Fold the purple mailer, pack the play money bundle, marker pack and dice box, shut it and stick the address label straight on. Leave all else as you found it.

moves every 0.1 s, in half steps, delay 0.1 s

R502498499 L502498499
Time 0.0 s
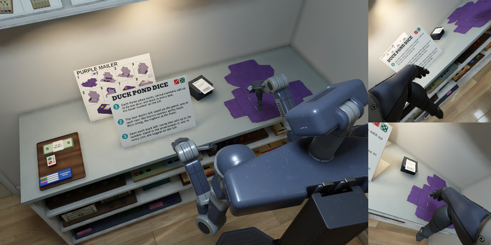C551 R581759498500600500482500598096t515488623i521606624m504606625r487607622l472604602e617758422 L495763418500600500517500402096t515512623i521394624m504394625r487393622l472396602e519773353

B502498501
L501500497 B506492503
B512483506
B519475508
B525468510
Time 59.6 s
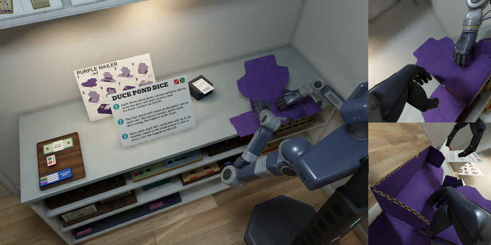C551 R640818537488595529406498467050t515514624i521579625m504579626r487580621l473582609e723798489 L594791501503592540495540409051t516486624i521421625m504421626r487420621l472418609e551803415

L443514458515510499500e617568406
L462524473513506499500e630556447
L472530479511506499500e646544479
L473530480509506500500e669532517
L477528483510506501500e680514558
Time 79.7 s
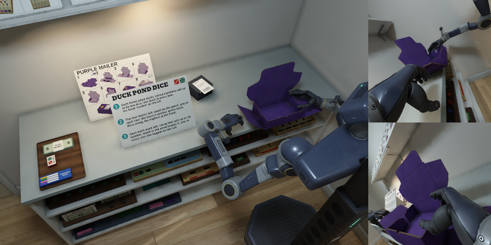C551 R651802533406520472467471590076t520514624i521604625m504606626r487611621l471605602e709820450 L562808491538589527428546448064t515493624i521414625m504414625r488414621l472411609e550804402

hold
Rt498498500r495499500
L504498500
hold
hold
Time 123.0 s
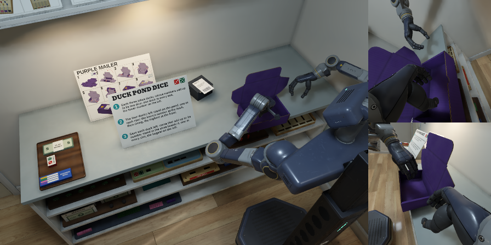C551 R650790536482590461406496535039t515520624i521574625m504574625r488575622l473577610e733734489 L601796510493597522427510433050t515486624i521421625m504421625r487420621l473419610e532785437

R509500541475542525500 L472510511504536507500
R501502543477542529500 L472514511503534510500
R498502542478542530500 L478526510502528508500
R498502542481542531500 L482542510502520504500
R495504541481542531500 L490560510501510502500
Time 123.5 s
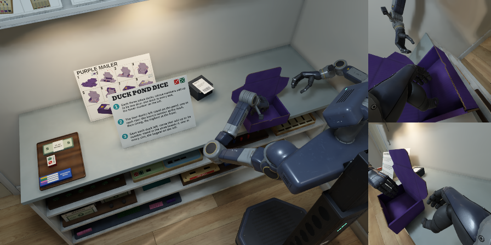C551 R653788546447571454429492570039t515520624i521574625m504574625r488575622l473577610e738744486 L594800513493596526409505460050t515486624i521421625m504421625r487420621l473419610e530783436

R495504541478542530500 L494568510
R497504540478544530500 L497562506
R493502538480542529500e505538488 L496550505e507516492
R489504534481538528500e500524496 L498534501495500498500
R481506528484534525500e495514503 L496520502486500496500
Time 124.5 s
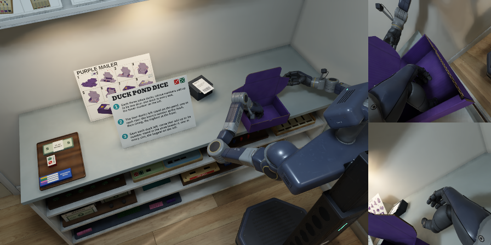C551 R641791565404526487486500599039t515520624i521574625m504574625r488575622l473577610e737759486 L591818517500600505406502466049t514485624i521420625m504421625r487420621l473419610e535784441

L498514501470502487500t502501501
R499498498 L499514498482500492500
Lm501499501
Lm501498501
Lm501498502
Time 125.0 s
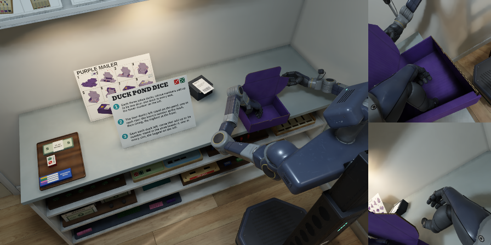C551 R638792565404526487486500599039t515520624i521574625m504574625r488575622l473577610e736759486 L591818518507599485406502466050t515486624i521420625m504422624r487420621l473419610e539781448

R495498496
R486498483 Lm500497502
R477498471500496500500 Lt502500500
R481496465500486500500
R487496464500478500500 Lm500496502
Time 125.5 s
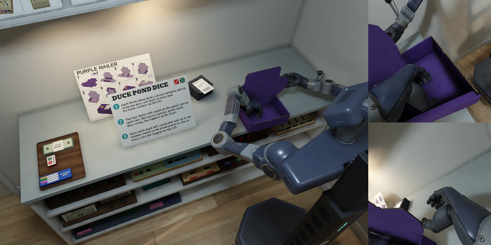C551 R635791561405526484484500599039t515520624i521574625m504574625r488575622l473577610e737759486 L591818518507599486406502466050t515486624i521420625m504422625r487420621l473419610e539781447

R489496460500472500500t501498501
R486496458500474500500
R478496460500486500500 L499516494m499495502
R473496463t502495501 Lm499494502
R464496467500502500500t502494501
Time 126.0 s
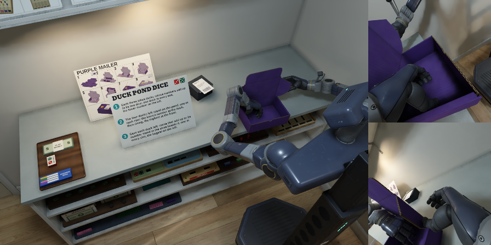C551 R632791551409526467466500594037t514522624i521574625m504574625r488575622l473577610e736757487 L591818518508599486406502466050t515486624i521420625m505422625r487420621l473419610e539781447

R461494476500504500500
R473496485500504500500t503495500 Lt503499501m499493502
hold
Rt503497500
Lm498493502
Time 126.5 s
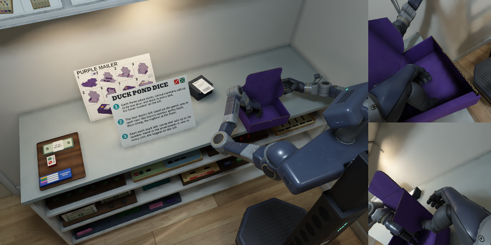C551 R627790547409526469468500595042t515517624i521574625m504574625r488575622l473577610e736757487 L591818518507599486406502466049t515485625i521420625m504422625r487420621l473419610e539781447

R496498500t501504500i500495500m500495500r500494500l500497500
R489500497500502500500t500505500
R484500495t500505500i500495500m500495500r500494500l500497500 Lm499493502
R482500496500502500500t500505500i500495500m500495500r500494500l500496500 Lm499493502
R480502497500504500500t500505500i500495500m500496500r500494500 Lt504500500
R482502496t500506500i500495500m500495500r500494500l500496500
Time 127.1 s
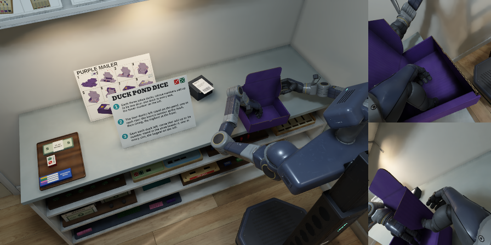C551 R625790546408526469468500595033t515520625i521568625m504568625r488567622l473573610e736758487 L591818518507599486406502466050t515485625i521420625m504421625r487420621l473419610e539781447

R485502497t500506500i500495500m500495500r500494500l500495500
R485500497t499500500i500495500m500495500r500494499l500495500 Lt504500500
R483500498i500495500m500495500r500494499l500494500 Lm499492502
R485500497t500498500i500495500m500495500r500495500l500494500
R485500497i500495500m500495500r500501500l500494500
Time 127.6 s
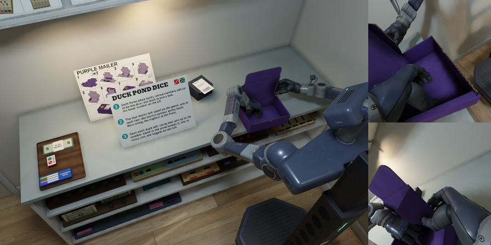C551 R621790546408526471470500595022t514523625i521560625m504560625r488558622l472565610e734759489 L591818518508599486406503466050t515485624i521420625m504421625r487420621l473419610e539781447

R486500496i500494500m500495500r500502500l500494500 Lm499492502
R488500495i500499500m500497500l500494500e496496505 Lt504501500
Rt502518496i499494497m500498498r500498499l500494500e496494505
R493500495t503531491i499488494m501495497r500497499
R494500497t504537486i499482491m501492495r500496498
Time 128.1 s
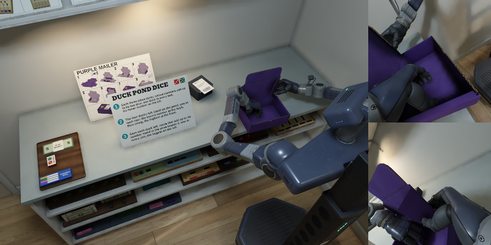C551 R619790545408526471470500595016t514524624i521555625m504555625r488558621l472555610e733758490 L591818518508599486406503466050t515486624i521420625m504421625r487420621l473419610e539781447

R494500497t503525490i499483492m501491496r500497499
Rt503523490i498481491m500489495l501497499
Rt502524490i497480491m500488495l501496499 Lt502501500
Ri498480491
Rr500499500l501498499
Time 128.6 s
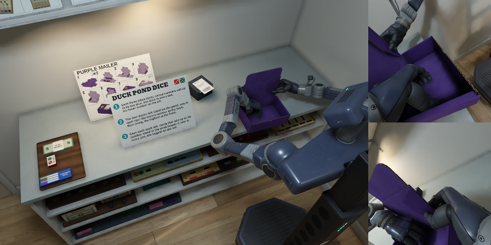C551 R618790545408526471470500595001t515536622i520552624m503552624r488554620l472552609e733758490 L591818518508599486406503466050t516486624i521420625m504421625r487420621l473419610e539781447

L500516496496500500500m499491503
Lt502500501
Re501512497
Rt502521492i498485493m502492496r500499500 Lt501500501
R495500496t501508498i499494498m501497499l500499500e499512498
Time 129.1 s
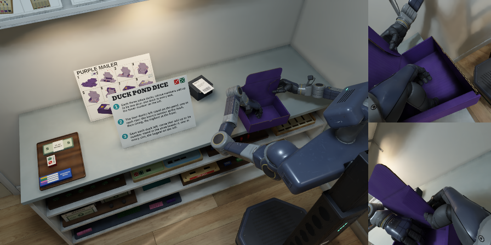C551 R618790546408526471470500595001t515535623i522551625m503551624r488553620l472551609e733760490 L591818518509599486406503466050t516486624i521420625m504421625r487420621l473419610e539781447

R496500497t500499500i502500500m499500500r500501500l500501500
R499502498t501498500i503502500m499502500r500503500l500502500 Lm499491502
R500502500t500497500i501503500m499503500r500504500l501503500
R505502502t500497500i501504500m500504500r500505500l500505500
R512500505t500489501i501515500m499515501r500509500l500518500 Lt500501500
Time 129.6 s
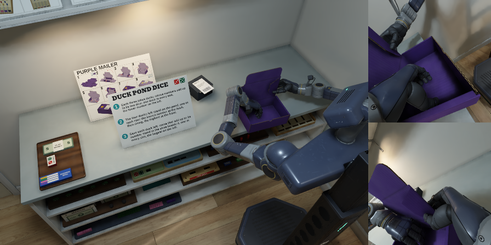C551 R618790546408526471470500595008t515531623i521554625m503554625r488555620l472553609e733761489 L591818518508599486406503466050t516485625i521420625m504421625r487420621l473419610e539781447

R516500507t500479500i500521499m501522500r500520501l499520501 Lt500502500
R517500506t500477500i499520500r500518501l500517501
R522500506t500482499m501511500r500512501l501513499 Lm500491502
R524500507t500489499r500506500 Lt500502500
R526500511t500501500m501502500r500503500l500504499
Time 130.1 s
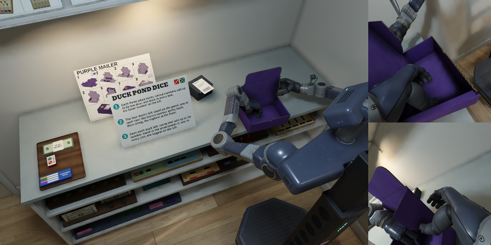C551 R623790547408526471470500595057t515505624i521578625m503577625r488577621l472578610e735760488 L591818518508599486406503466050t516485625i521420625m504420625r487420621l473419610e539781447

R530500513t500507501
R534500511501498497500t500510501 Lt499503500
R534498504503496494500t500509501
R531494485508488489500 L502516495
R527490467511478483500 Lm499491502
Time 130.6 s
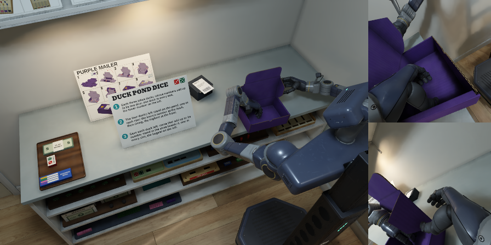C551 R631790550409528470469500595053t515512624i521579625m504579625r487580621l472582609e737757486 L591818518509599486406503466050t516485624i521420625m504421625r487420621l473419610e539781447

R525488459513474479500
R524488457514474476500 Lt499503500
R524490457514474476500
R524488457514474476500
R522488456513474479500
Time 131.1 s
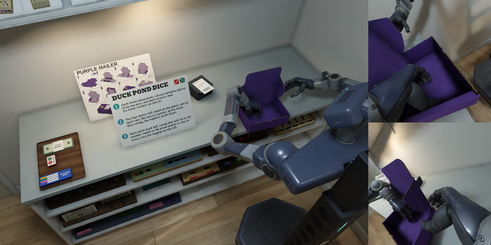C551 R638789540423547457450497587050t515515625i521579625m504579625r487580621l472582609e740743483 L591818518509599486406503466050t515485624i521420625m504421625r487420621l473419610e539781447

R524488457513474479500
R523488455514472476500e500460488 Lm500491502
R523490458513474477500e506476485
R512494473508484486500
R504498491 Lt499503501
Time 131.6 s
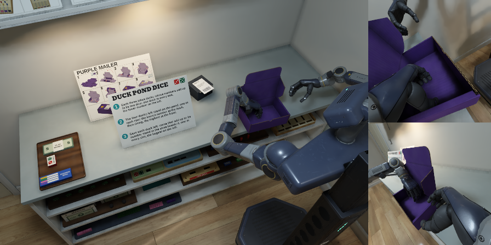C551 R647786527449569448428500570050t515515625i521579625m504579625r487580621l472582609e741731480 L591818518509599486406503466050t515485624i521420625m504421625r487420621l473419610e539781447

hold
Lt498503501
Lt498504500
R499498498
Re501508502
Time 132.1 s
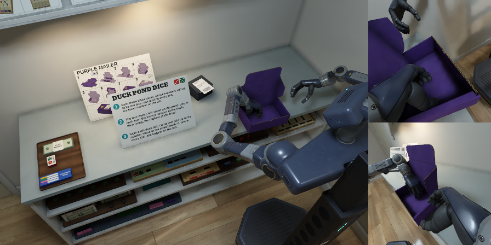C551 R647786526452571448427500568050t515515625i521579625m504579625r487580621l472582609e741730479 L591818518508599485406503466050t515485625i521420625m504420625r487420621l473419610e539781447

Re506520499
Re505528502
R495500496504496498500e504526503 L502514495504500503500t498511500i500493500m500484502r500493500l500492500
R490498490512488493500 L502506492519500510500t498515499i500491500m500481501r500491500l500491499
R482496480521480488500 L502492487530500513500t498516499m500481500
